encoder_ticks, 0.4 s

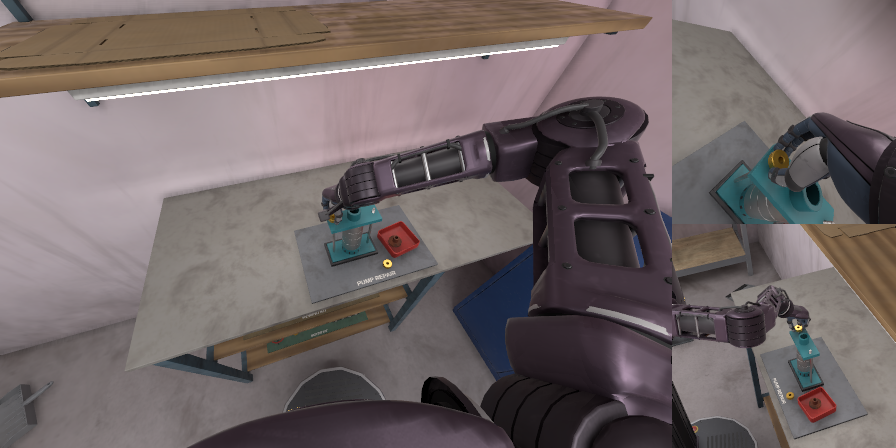R joints 104 36 -119 118 51 -53 79, 491 -49 1092, 0 0 -100, 94 35 0, 19, tips 12 23 104, 21 54 106, 6 55 106, -8 33 49, -18 33 45. Torso joints 810. Base. Head -7 52. Camera 128 -12 1525, 62 -7 -78, -12 -99 0
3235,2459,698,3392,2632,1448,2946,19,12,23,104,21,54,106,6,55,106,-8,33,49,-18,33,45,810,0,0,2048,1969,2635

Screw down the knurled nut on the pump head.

3301,2246,630,3337,2785,1162,3521,4,14,37,100,18,44,103,5,45,101,-8,34,48,-17,34,44,810,0,0,2048,1969,2635
